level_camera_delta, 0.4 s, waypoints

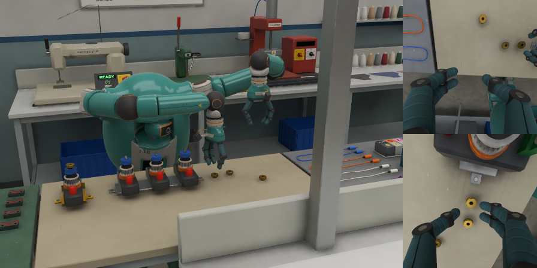R 44 628 1490, 1 100 0, -53 0 85, 35, tips 0 -26 145, 12 26 147, -12 25 147. L 212 507 1612, 0 100 0, -96 0 -29, 44, tips 0 31 145, 12 -30 147, -12 -30 146. Base. Camera 688, 0 33 95, 100 1 0

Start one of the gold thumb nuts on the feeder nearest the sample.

R498536500500500500501t500500500i500500500m500500500 L500500500500500500501t500501500i500500500m500500500 B500500500
